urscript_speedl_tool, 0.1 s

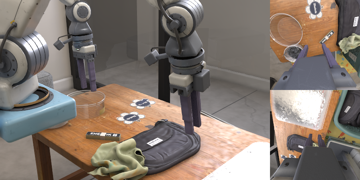R 118 354 688, 14 98 13, -62 19 -76, 20. L -164 414 1101, 7 99 -8, 62 -10 -78, 50. Camera 1018, -1 36 93, 100 2 0

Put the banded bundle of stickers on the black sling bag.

speedl(in_tool([-0.005, -0.045, 0.050, 0.00, 0.18, -0.65]), a=5) # right
rq_move(191) # right
speedl(in_tool([-0.006, 0.050, 0.056, 0.19, 0.26, 0.70]), a=5) # left
rq_move(96) # left
